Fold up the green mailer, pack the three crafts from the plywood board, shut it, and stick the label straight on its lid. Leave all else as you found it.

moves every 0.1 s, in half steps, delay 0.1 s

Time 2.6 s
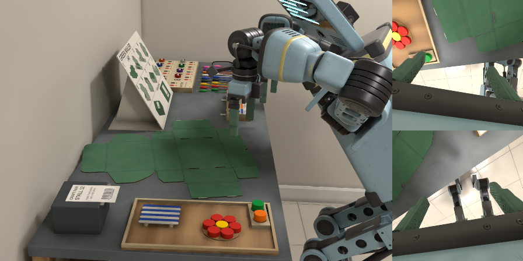C522 R566631644501600499543500590110e590589717 L532616543499600500543500590110e592574494

hold
R500494500e494512497 L500494500
R500480500e485530493 L500480500e491500491
R500466500e483530490 L500466500e485496487
R500464500e487518487 L500464500e487488489
R500474502e491516489 L500474500e489488493
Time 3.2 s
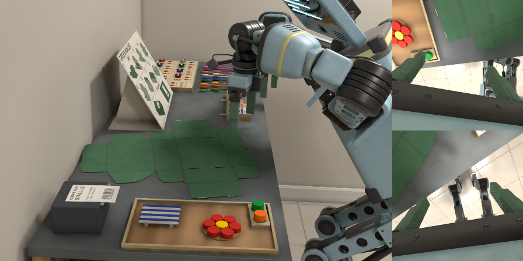C522 R566626644501600499543501590110e588593716 L532611543499600500543500590110e590573493

Re491522491 Le489500495
R498500500
hold
hold
hold
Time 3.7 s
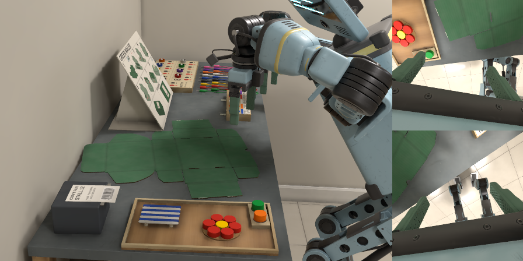C522 R566624644501600499543500590110e586597714 L532609543499600500543500590110e588572492

B500500504
B498500514
B497499529
B495498544
B494498556
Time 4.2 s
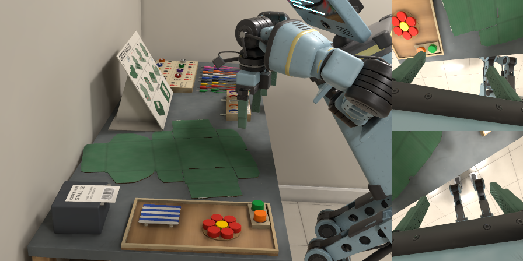C522 R565623639501600499537500593110e582596711 L538609535499600500538500593110e594572489

B493498564
B493498568
B493498570
B493498568
B493498562
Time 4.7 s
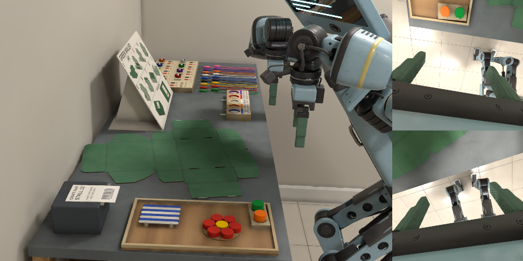C522 R566623616501600500513500599110e565596691 L565609509499600500513500599110e630572478

B495498551
B496498539
B497499525
hold
hold
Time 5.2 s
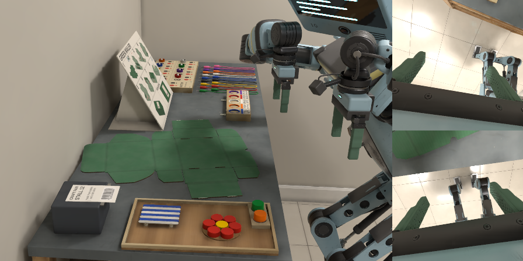C522 R569623602501600500497500600110e555596674 L585608497499600500498500600110e657572476

hold
hold
hold
hold
hold
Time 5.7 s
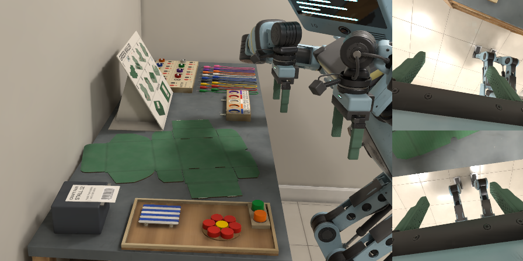C522 R569623603501600500498500600110e555596674 L584608497499600500498500600110e657572476

L498504500502498500500
L496510498504496502500e497516492
L494518497508494501500e495528486
L490526497510492501500e492538483
L484532500512490503500e488548479
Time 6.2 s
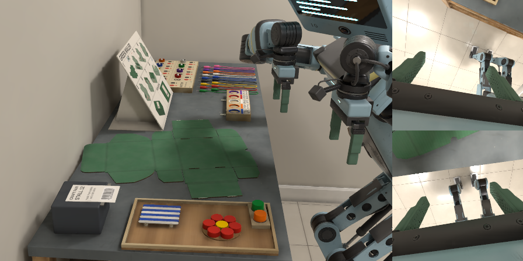C522 R569623603501600500498500600110e555596674 L583611496498600504494496600110e656575475

L480538502514490501500e482554478
L475544507516490500500e474560479
L467548515518490500500e464566480
L460548526518492498500e454568481
L455550537516494496500e438564486
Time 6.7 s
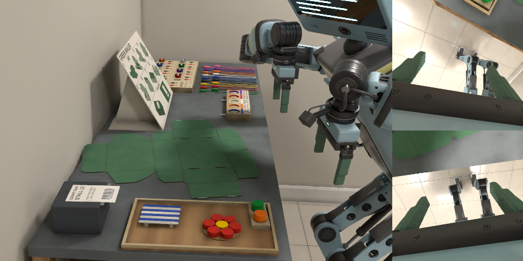C522 R569623603501600500498500600110e555597674 L576623499497598519485481597110e650591469

L448550545514494495500e431562489
L445546556512496495500e421560498
L442540566508500495500
L445534574504502496500e407544512
L446526580500504496500e408514519
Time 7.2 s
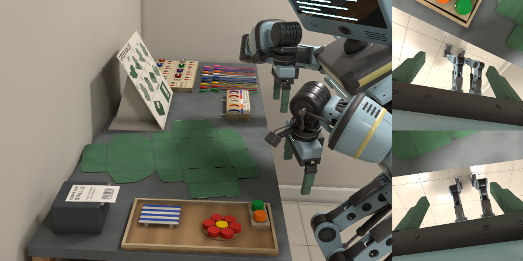C522 R569623603501600500498500600110e555596674 L562636514501595530481471594110e629609468

L444518586494504497500e402502526
L450514583492504497500e407496532
L458512579488504497500e413490535
L465506572484504500500e419480538
L470502565484506504500e430476539
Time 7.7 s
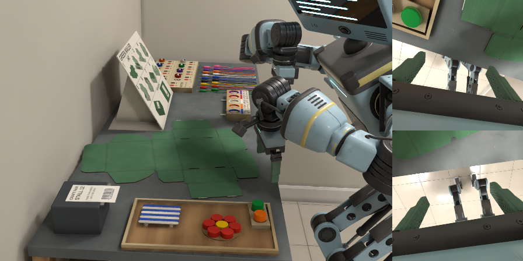C522 R569624603501600500498500600110e555596674 L548640536506597522484479597110e604610475

L474498557482504504500e440472538
L477498549482502504500e448470538
L480498542484502506500e457468535
L485498532486502505500e467472530
Re500502498 L488496523488502505500e474478525
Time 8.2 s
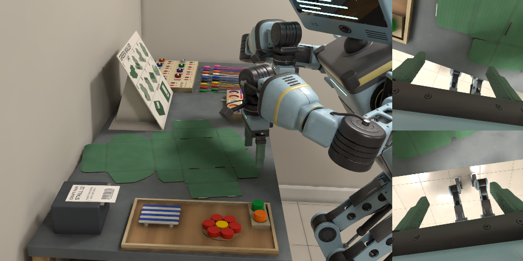C522 R569623603501600500498500600110e555596674 L542640550502600506487495599110e587602486

L492498517492500503500e482484518
L495498511494500503500
hold
hold
hold
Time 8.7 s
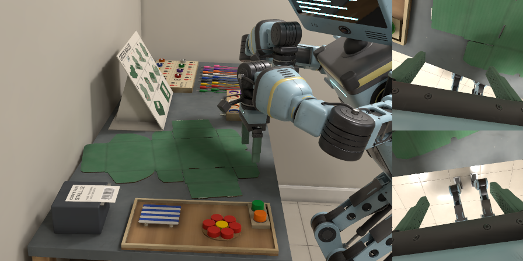C522 R569623603501600500498500600110e555597674 L540639553500600500488500599110e583598491

R498500500
R491502507
R478506516e500498520
R459512530500498500500e500500542
R442516546500496500500e502506554 L500500500
R430522561500496500500e505506570
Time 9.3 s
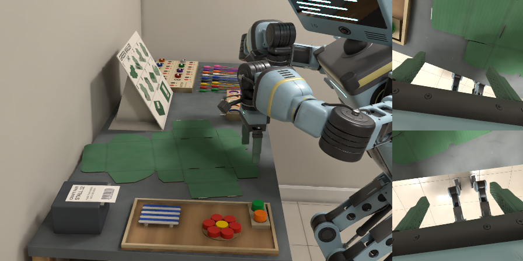C522 R564625606501600500497500600110e555597679 L540639553500600500488500599110e583598491

R423528574500496500500e510504581
R421530589500494500500e517504589
R422530598500494502500e521510588
R430532604500494502500e527506588
R440532605502494500500e530506581
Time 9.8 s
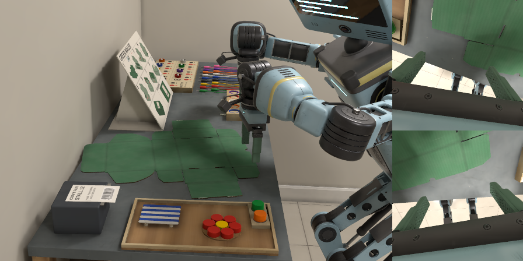C522 R543632628500600499492501600110e559598701 L540639553500600500488500599110e583598490

R450526598e531506571
R464526584502496500500e528510557
R475520567e525506546
R483512546e517498528
R492506523e510498515
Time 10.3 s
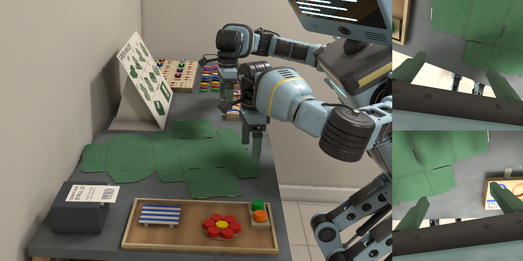C522 R530640652500600500488500599110e567601719 L540639553500600500488500599110e583598491

R499502506
hold
R500500500500498500500
hold
R500514498500500500460 L500516500500500500460
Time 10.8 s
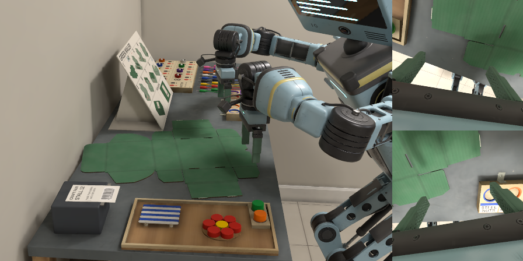C522 R529640656500600500488500599110e568600721 L540639553500600500488500599110e583598491

R500548498500500500460 L502548502502500500460
R502574496500500500460 L500574502502500500460
R500580496500500502460 L500582504500500500460e500530498
R500564496500500502460 L501566506500500500460
R502532498500500500460 L500532504500500500460
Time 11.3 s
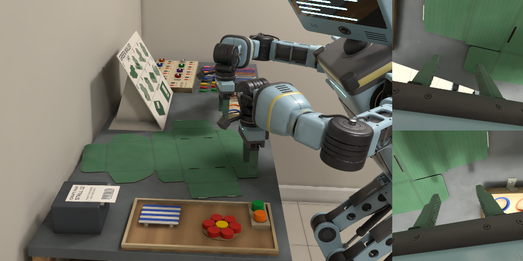C522 R529654655500600500487500599057e568607722 L540653554500600500488500599057e583604490

R502506498500500500460 L500506500500500500460
R500498500500500500472 L500498500500500500472
hold
L500500500
R500500500 L500502500
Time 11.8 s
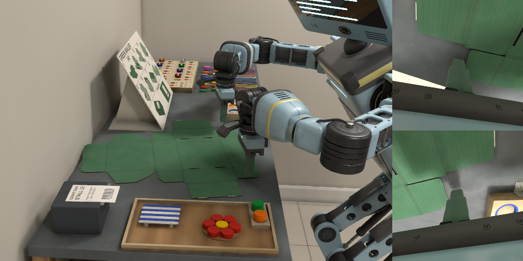C522 R529658655500600500487500599000e568609722 L540657554500600500488500599000e583606490

R500510496 L502512500
R497522494 L502522500
R497528492 L502528500
R499528492 L502526500
R500518496 L502516500
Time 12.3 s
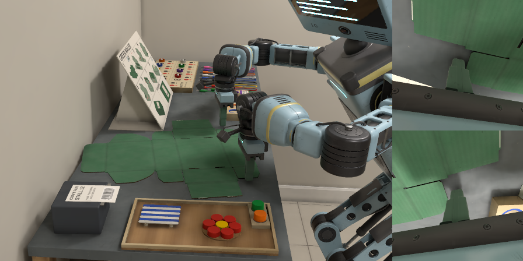C522 R529662654500600500487500599000e567611721 L541661554500600500488500599000e583608490

L500508500
hold
hold
R501504492 L499504506
R501502486 L499502512
R502500482 L498502516
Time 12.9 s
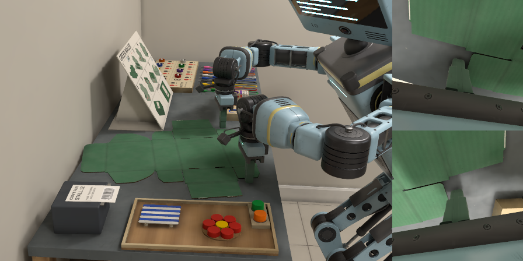C522 R529663653500600500488500599000e567612720 L541662554500600500488500599000e583608490

R505500485 L499502514
R513500493 L511502509
R523500494 L524502504
R531500491 L532502501
R533500489 L532502499
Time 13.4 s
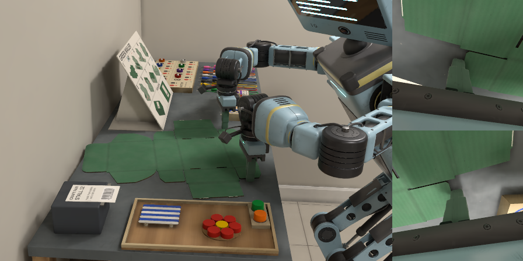C522 R531663650500600501488499599000e566612719 L543662556500600500487500599000e582608490

R531500489 L532502499
R531500489 L532502501
R531500491 L532502501e513494489
R533500489 L532502499
R531500489 L532502499
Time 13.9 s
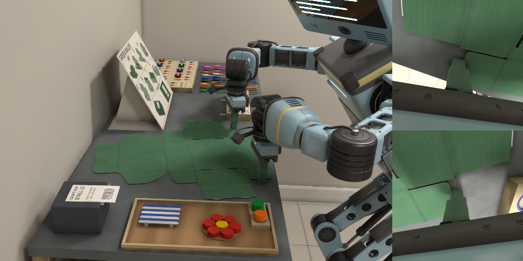C522 R539663649500600501488499599000e567612721 L551662555499600500487500599000e586608487

R531500489 L532502499
R531500491 L532502501
R531500491 L532502501
R533500489498500500500e500494502 L532502499
R533500489 L532502499
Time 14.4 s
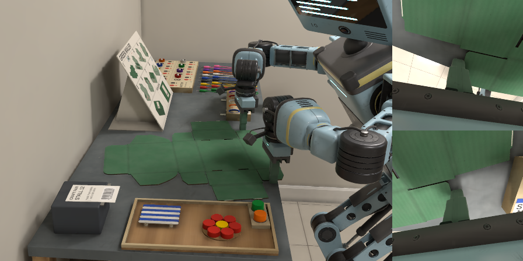C522 R547663648500600501488499599000e568612722 L559662554500600499487500599000e590608484

R533500489 L534502499
R531500489 L530500499
R519496490 L520496502
R507490493 L507490505
R501478492 L499478508
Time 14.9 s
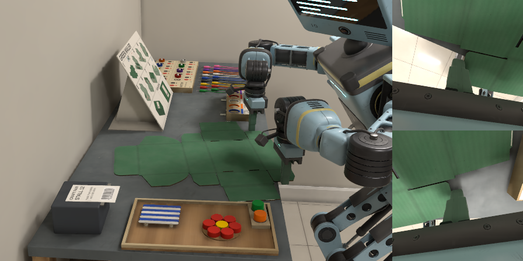C522 R554663647500600502488498599000e568612722 L566662553500600499487501599000e594608481

R501468490 L499470510
R503466488 L499466512
R502466484 L497466514e489478509
R502466480 L496468519
R502472482 L496472519
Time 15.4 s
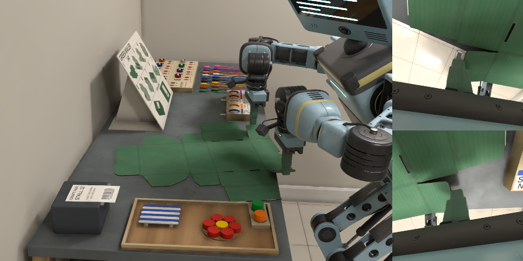C522 R555655645500600501488499599000e567608720 L566655554500600499487501599000e592605482

R500490498 L498490502
R498510518 L502508484
R497526526 L505526473
R496536524 L504536476
R498540516 L503540486
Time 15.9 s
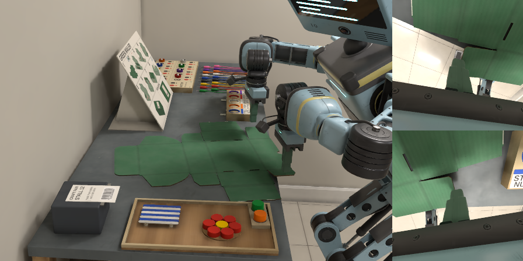C522 R555655646500600500488500599000e568608722 L566654553500600500488500599000e594605481

R500536504 L500536496
R501522494 L499522506
R501504486 L497506514
R501486486 L497486512
R501472490e493480491 L499472510
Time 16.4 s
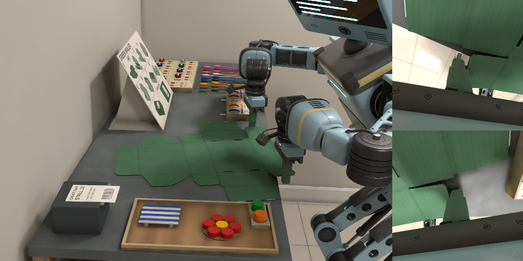C522 R555662647500600500488500599000e569612723 L566662553500600500488500599000e594608481

R502464484e491474489 L500464516
R504462476498500500500 L496462524
R505464465496500500500 L495464535504500500500
R505470455492500499500 L495468545508500501500e474480521
R504478445486500497500 L493478553514500503500
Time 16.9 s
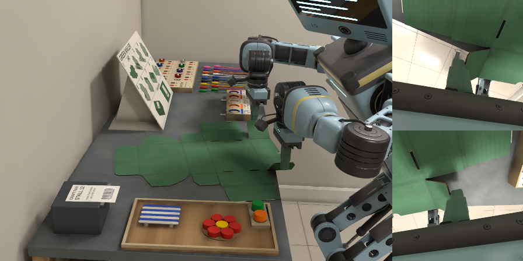C522 R555653641500600499488501599000e566607718 L565652558500600501488499599000e589604485

R506488441482500498500 L492488557518500502500
R506502445480500498500 L492502557520500502500
R507514449478500498500 L493512553522500502500
R505524455478500498500 L495524545522500504500
R504530459478500496500 L496530539522500504500
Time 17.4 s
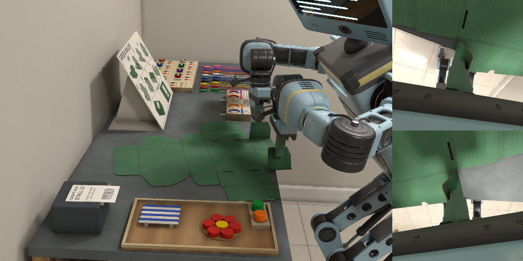C522 R557651626502598483488517598000e563609712 L564650573498598518488482598000e584605489

R503534468479500496500 L497534532522500502500
R502536476482500498500 L497536526518500502500
R502530484 L498530516510500501500
R501522490496500500500 L499522508
R501512492 L501514506
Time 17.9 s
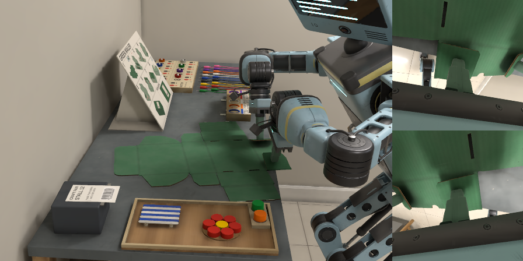C522 R558659618504594467488533593000e564619713 L562659581496594534488466593000e585612488

R501506494 L500508504
L500504504
R500502498 L500502504
R500488504502500500500 L502486498498500500500e496484502
R499470512508500501500e494468497 L503468490494500499500e496472500
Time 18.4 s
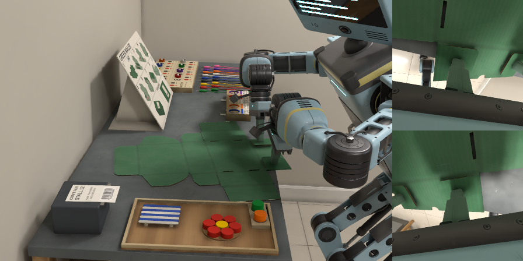C522 R558660617504594467488534593000e564620712 L562660582496594534488466593000e584613489

R497454526516500502500 L503454474484500498500
R495450535522500502500 L502452464478500498500
R497468526516500500500 L502470476484500498500
L501490492
hold
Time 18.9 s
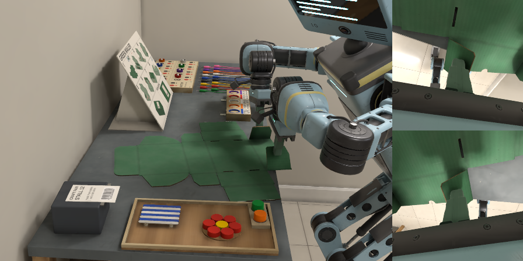C522 R557651623503598479488521597000e562610711 L563650576497598521488479597000e583605490

hold
R495490535512500503500 L504490463490500499500
R487480570522500504500 L503480429478500498500
R459482575522500504500 L478482418478500498500
R428494564518500502500 L446494421482500498500
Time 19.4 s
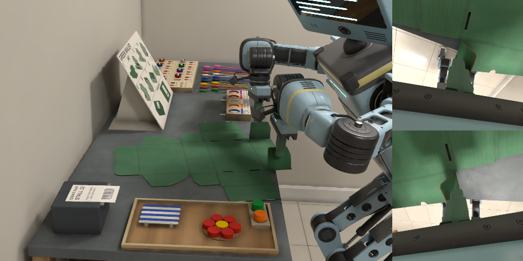C522 R556648631501599488488512598000e563607714 L564648568498599513488487598000e586603487

R409502552516500500500 L422502430484500498500e506494495
R403506536512500501500 L414506440488500497500e494494505
R401508518 L407506457e483502514
R402508506502500500500 L402508470e476502521
R398512502 L399510474
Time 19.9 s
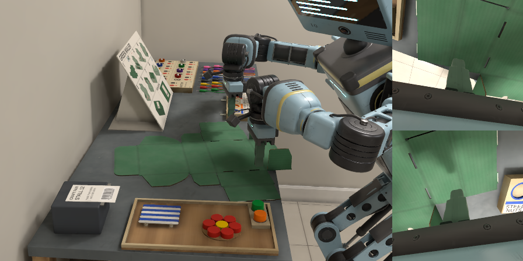C522 R532648643500600500487500599000e563605713 L544648550501600501487499599000e587602487

R398514500 L399514476
R403524498 L405524479
R415534495 L416534482
R445544494 L445544490
R475548494500500500500 L474548499
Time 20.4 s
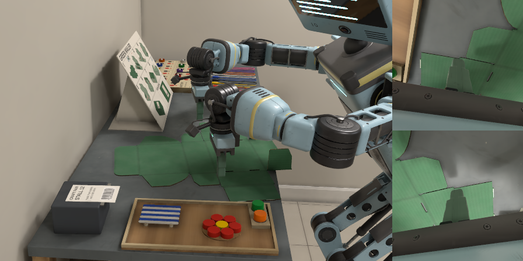C522 R506654644500600500487500599000e558607700 L518653544501600501487499599000e578605495

R494546497 L492544503
R500536498 L498536502e502508498
R500522498 L500522502
hold
hold
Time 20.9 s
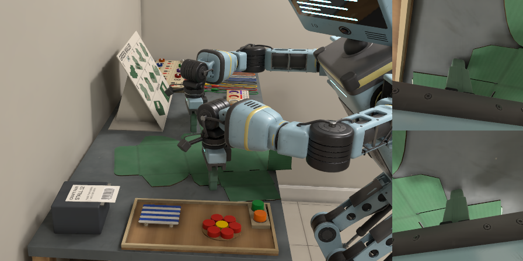C522 R503663643500600500488500599000e557611698 L515662544500600501487499599000e576608497

R495506490 L497506508
R492502481500498500500 L495502515
R494502479 L494502519
R498500484 L495502515
R501496490 L499496510
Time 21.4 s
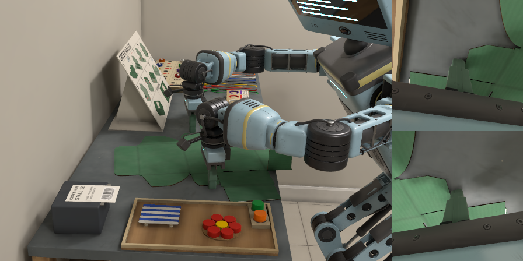C522 R502663641500600501487499599000e557611695 L514662545500600500487500599000e575608498

R499488494 L501490508
R499478492 L499478510
R501470490 L499470510
R503466486 L499466514
R504464483 L498464518
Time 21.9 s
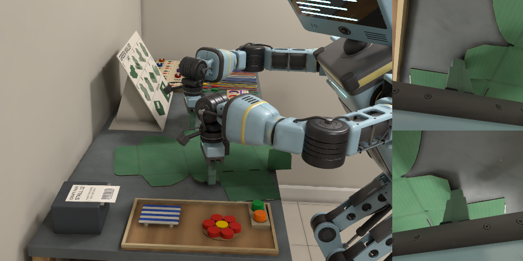C522 R502659640500600501487499599000e556609694 L514659546500600500487500599000e575607499

R504466479 L496466521
R504472479 L498472520
R500488496 L500488504
R498508516 L502508484
R497528526 L503526474
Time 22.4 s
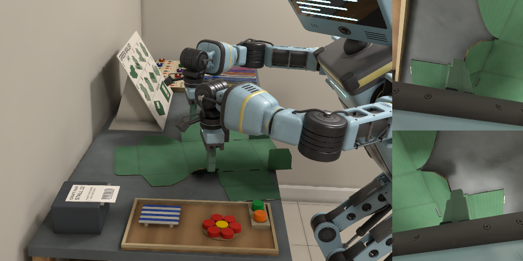C522 R502652637500600501487499599000e556606692 L514652549500600500487500599000e573604501

R497538526 L504538476
R497540514 L503542486e509512489
R500536502 L500536496
R501522492 L499520506
R503504486 L499506514
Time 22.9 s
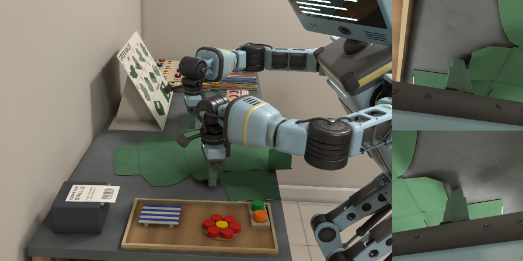C522 R501661642500600500487500599000e557610696 L514661545500600501487499599000e576607498

R503486488 L499486514
R501472490 L499472510
R502464484 L498464516
R504460476 L496462524
R504462463496500498500 L495462535504500502500
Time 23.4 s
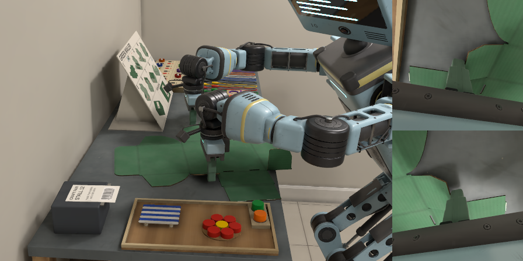C522 R502657638500600500487500599000e556608693 L514657548500600501487499599000e574606500

R505470455492500499500 L495468545508500501500
R507478447488500499500 L491478553512500501500
R506490441482500498500 L490488559516500502500e490498517
R506502443479500496500 L492502557520500502500
R507512449478500498500 L495512551522500502500
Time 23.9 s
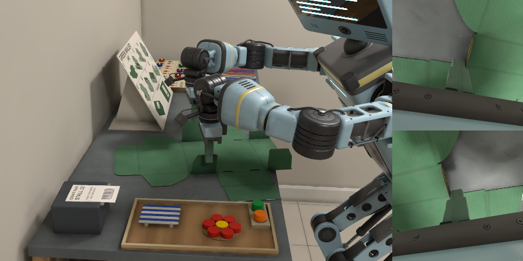C522 R504649625501600491487509599000e555606686 L512649561499600510487490599000e570604505

R505524455478500498500 L495524545522500504500
R504532461478500496500 L494530541522500504500
R505536467479500496500 L495536533522500502500
R503536474482500498500 L496538524518500502500
R502530484488500499500 L500532516510500501500
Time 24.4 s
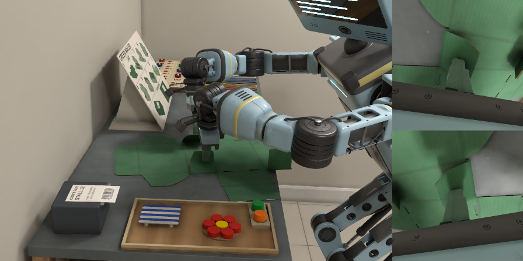C522 R505656614504596471487529595000e555613686 L511655573497595530488470594000e570611505

R501522492 L499522510
R499514494 L499512506
L498506504
R500504496
R500502498 L500502504
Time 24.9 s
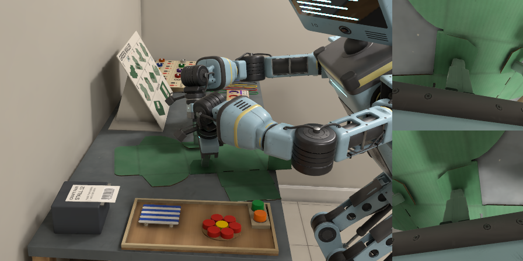C522 R505660611504594466487534593000e556617686 L510660575496594534488466593000e570615506

R500486502504500500500 L500488498498500500500
R499468512508500501500 L501470490492500499500e498472500
R497454526516500502500 L503452474484500498500
R494450543524500504500 L506448459476500498500
R492456559526500503500 L508458439474500497500
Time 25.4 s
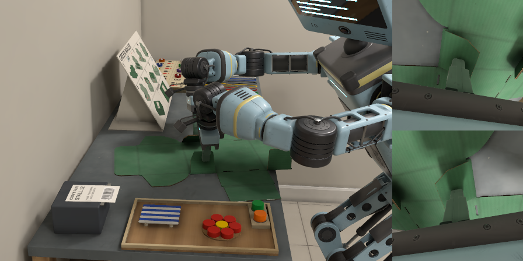C522 R505653615503597475487525596000e555613685 L511653571497597526487474596000e570610506

R491470573526500503500 L510470425474500497500
R501484572518500502500e506474540 L519484432482500498500
R516490563508500501500 L531492445492500499500e526486463
R522494556506500501500 L535494450494500499500e530492461
R519494550 L534494456e529496465
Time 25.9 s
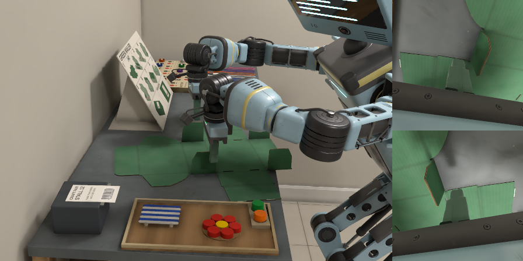C522 R506647633501600491487509599000e556604693 L516646554498600509487491599000e574603500

R511498531 L521500474498500498500
R503498510
hold
R500502500502500500500
R504500504502500500540 L506500495500500500540
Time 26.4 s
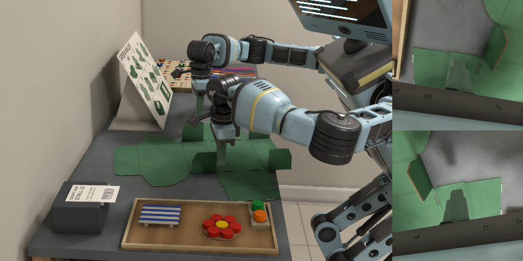C522 R508647639501600493487507599000e558604700 L520646549499600508487492599000e578603495

R525500528500500500540 L532502479500500500540
R548504553500500500540 L558504462500500500540
R559508562500500500540 L572508454500500500540
R557514563500500500540 L572514454500500500540
R545534552500500500534 L558534462500500498534
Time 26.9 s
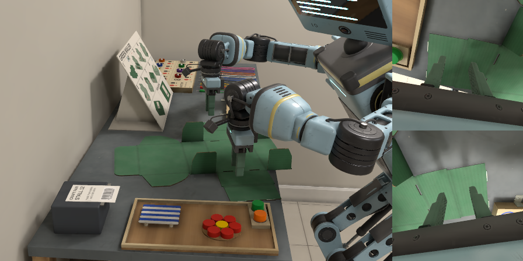C522 R518648650500600493487507599049e563605713 L533648541499600507487493599049e587604486

R532550539 L541550472
R518552522500500498500 L522552484
R507544509 L509544493500500500500
R502536502 L502536500e504508498
R500530500 L500530500e500502500
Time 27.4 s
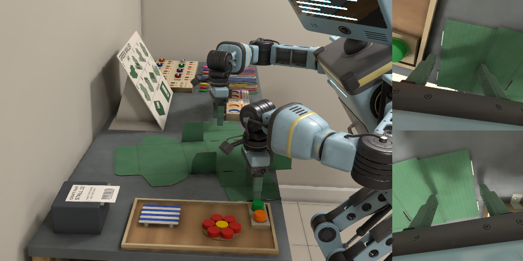C522 R525660657501600493487507599076e569611723 L541660536499600507487493599076e597609479

R500518500 L500516500
hold
hold
R497502494 L499506506
R497502488 L497504510
